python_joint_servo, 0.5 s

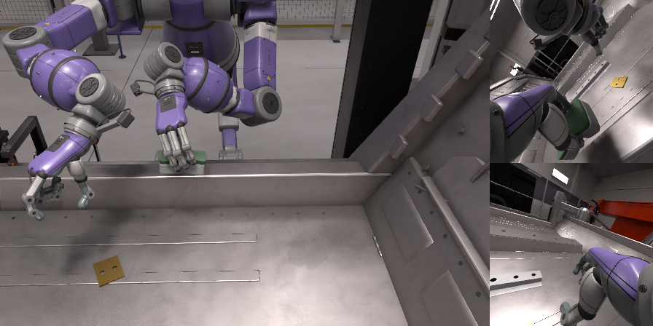R joints 121 32 -85 83 -154 81 -76, 751 -183 450, 40 1 -92, 68 -67 29, 39, tips 15 10 116, 15 84 116, 6 44 74, -10 40 66. L joints 82 3 -50 110 -16 -109 35, 582 9 438, 27 29 -92, -96 2 -28, 44, tips 16 -16 125, 21 -75 126, 4 -75 126, -13 -71 122. Torso joints 193. Camera 1277 127 947, -80 2 -60, 3 100 0
right.servo_j([2.111, 0.550, -1.491, 1.447, -2.683, 1.413, -1.318])
right.gripper.move(0.039)
right.move_thumb(0.015, 0.010, 0.116)
right.move_index(0.015, 0.084, 0.116)
right.move_middle(0.006, 0.044, 0.074)
right.move_ring(-0.010, 0.040, 0.066)
left.servo_j([1.435, 0.059, -0.877, 1.927, -0.286, -1.901, 0.617])
left.gripper.move(0.044)
left.move_thumb(0.016, -0.016, 0.125)
left.move_index(0.021, -0.075, 0.126)
left.move_middle(0.004, -0.075, 0.126)
left.move_ring(-0.013, -0.071, 0.122)
torso.move(0.193)

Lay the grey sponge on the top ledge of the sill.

right.gripper.move(0.040)
right.move_thumb(0.015, 0.009, 0.115)
right.move_index(0.015, 0.084, 0.117)
right.move_middle(0.006, 0.043, 0.074)
left.servo_j([1.430, 0.021, -0.906, 1.929, -0.314, -1.937, 0.627])
left.gripper.move(0.027)
left.move_thumb(0.016, -0.028, 0.123)
left.move_index(0.021, -0.071, 0.125)
left.move_middle(0.004, -0.071, 0.125)
left.move_ring(-0.013, -0.069, 0.122)
